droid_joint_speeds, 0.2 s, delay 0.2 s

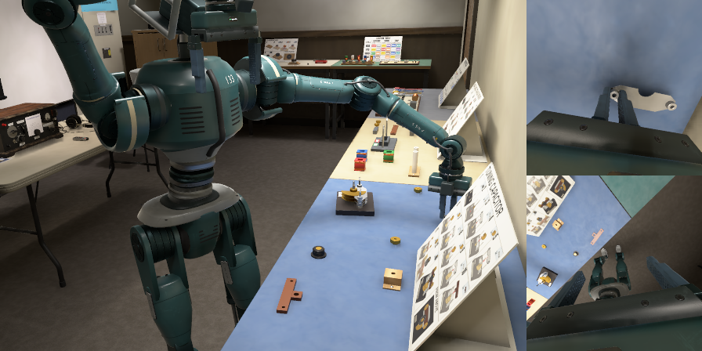R joints 152 27 -121 89 -38 97 -131, 394 -137 510, 0 0 -100, 0 -100 0, 110. L joints 77 63 -111 51 -72 61 -89, 456 582 30, 1 -1 -100, 96 29 1, 15. Torso joints 494. Base. Camera 1083 -634 631, -73 60 -34, 65 76 -4

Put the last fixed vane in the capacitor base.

[-0.01, -0.01, 0.00, -0.02, 0.00, 0.00, -0.01, 0.00, 0.31, 0.77, -0.03, 1.30, -0.61, 0.14, 2.19, 1.00, 0.000, 0.000, 0.000, 0.00]
